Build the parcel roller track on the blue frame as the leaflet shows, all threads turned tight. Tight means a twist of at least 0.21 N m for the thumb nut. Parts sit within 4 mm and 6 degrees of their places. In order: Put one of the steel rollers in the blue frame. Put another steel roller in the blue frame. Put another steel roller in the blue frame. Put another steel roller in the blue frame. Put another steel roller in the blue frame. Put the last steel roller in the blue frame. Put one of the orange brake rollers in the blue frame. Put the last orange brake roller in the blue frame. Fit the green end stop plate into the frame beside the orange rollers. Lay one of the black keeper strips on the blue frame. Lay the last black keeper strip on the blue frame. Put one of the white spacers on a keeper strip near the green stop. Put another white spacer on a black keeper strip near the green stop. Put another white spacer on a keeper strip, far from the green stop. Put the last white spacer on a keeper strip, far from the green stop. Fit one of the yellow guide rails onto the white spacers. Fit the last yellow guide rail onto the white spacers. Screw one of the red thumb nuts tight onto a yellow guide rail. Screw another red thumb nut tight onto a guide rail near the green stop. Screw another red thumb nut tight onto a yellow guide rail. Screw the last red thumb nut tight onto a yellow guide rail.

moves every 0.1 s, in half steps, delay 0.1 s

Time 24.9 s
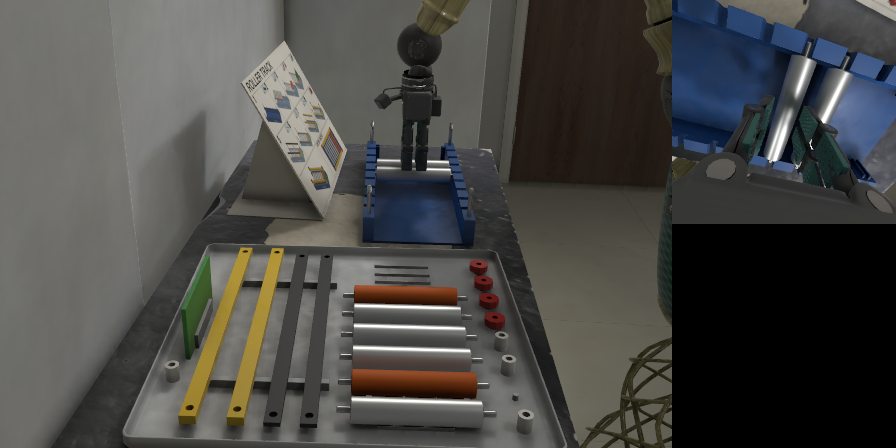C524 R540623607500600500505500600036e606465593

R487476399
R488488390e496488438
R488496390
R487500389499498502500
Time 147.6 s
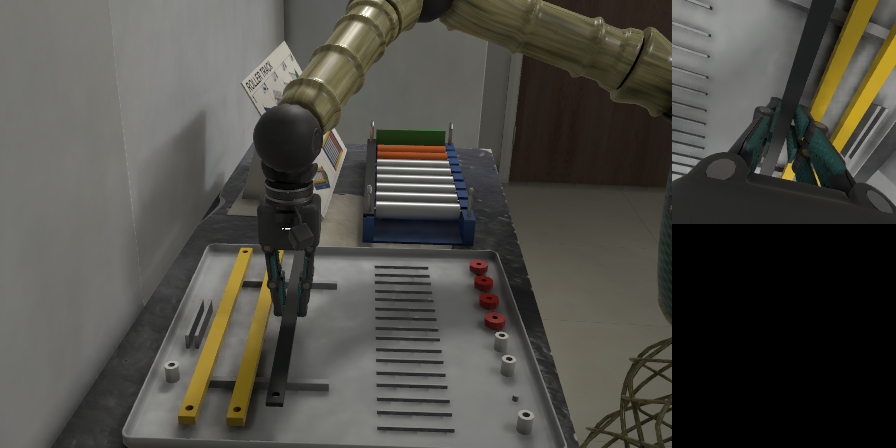C524 R486627471501600499400501502020e538535575

R538422557
R547436571
R554452579e544466586
R556462583e544478589
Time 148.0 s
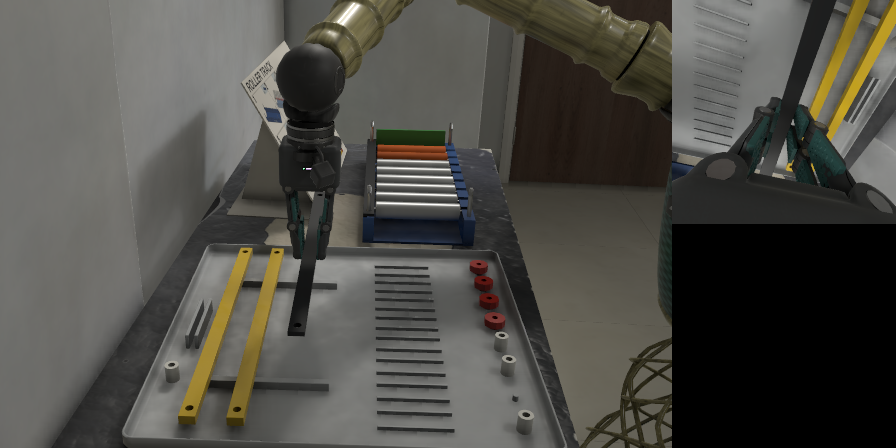C524 R494611483500600499400500503020e545525589

R555472587e547484591
R557478588e552488592
R559484590e555492592
R561490589e556496590
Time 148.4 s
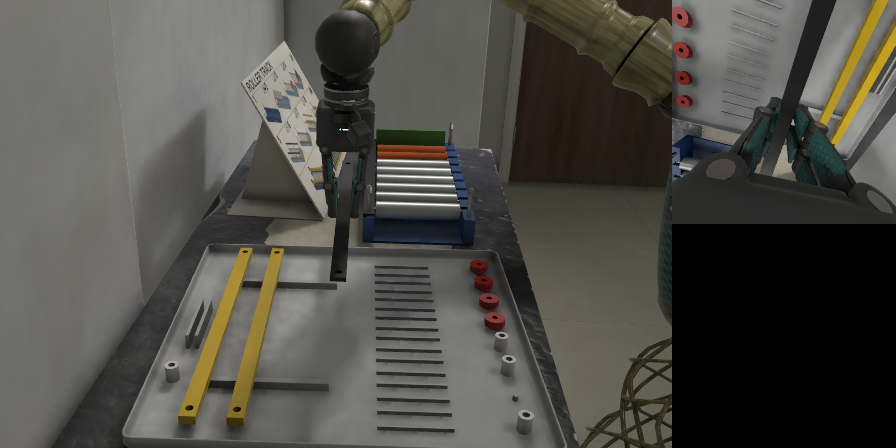C524 R506604502500600499400500503020e556521609

R561492589e560502588
R560496591e564508589
R560498591e567512588
R560500591e571516586
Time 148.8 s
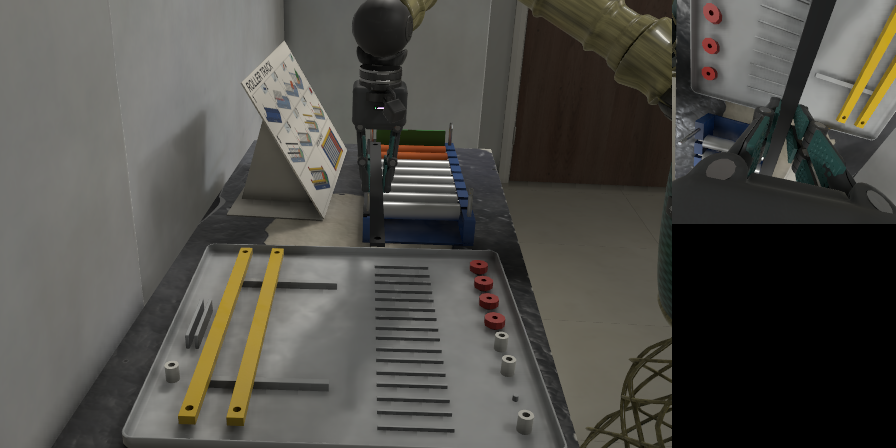C524 R519602521500600499400500503020e569521629

R560500588e574522586
R560500588501502498500e578528584
R560500591e583532583
R560502591e586540580
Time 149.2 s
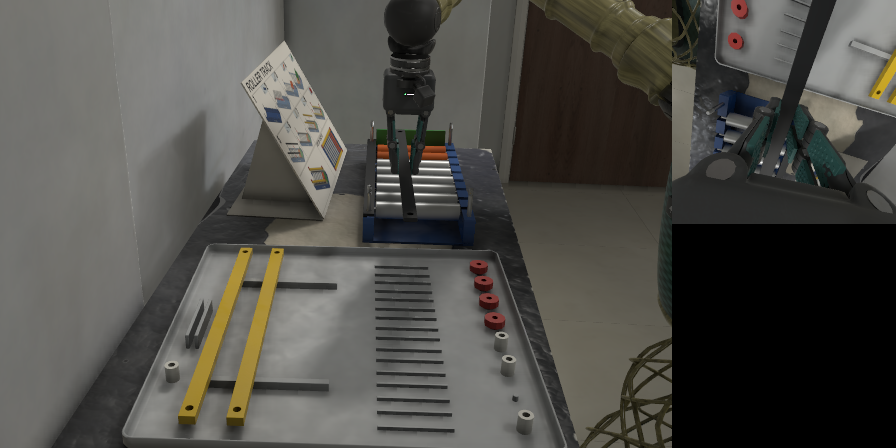C524 R531602541500600499400500504020e585526648

R560500588e590546577
R560502588
R560502591
R560500591
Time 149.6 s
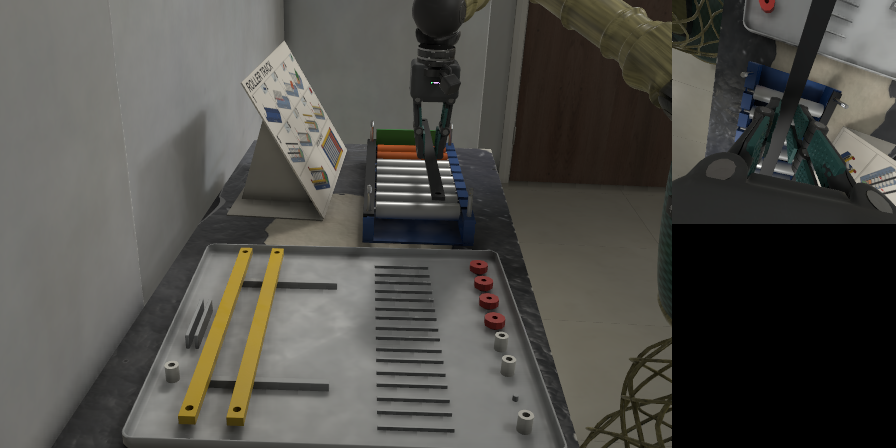C524 R544602561500600499400500504020e605536666

R561500589
R561502589
R560502588
R558504587
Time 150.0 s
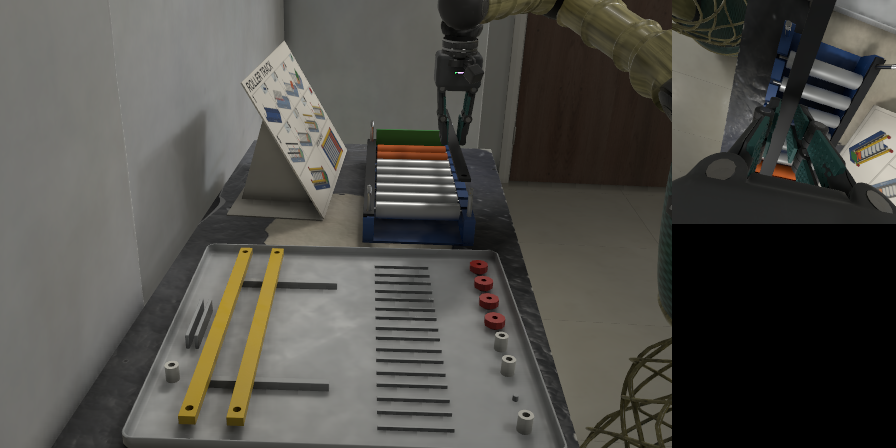C524 R557602581500600499400500504020e628552679

R551514576
R543524563501502498500
R528532540
R515538521
